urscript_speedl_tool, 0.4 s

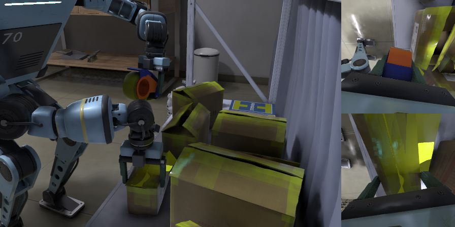R -79 509 679, 1 100 0, 99 -1 -16, 101. L -70 344 1019, -8 98 -16, 84 -2 -54, 58. Base. Camera 899, 0 40 92, 100 0 0

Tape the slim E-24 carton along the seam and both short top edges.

speedl(in_tool([0.000, 0.000, -0.001, 0.00, 0.00, 0.00]), a=5) # right
rq_move(35) # right
speedl(in_tool([0.000, 0.000, 0.000, 0.00, 0.00, 0.00]), a=5) # left
rq_move(144) # left
set_base([0.000, 0.000, 0.000])
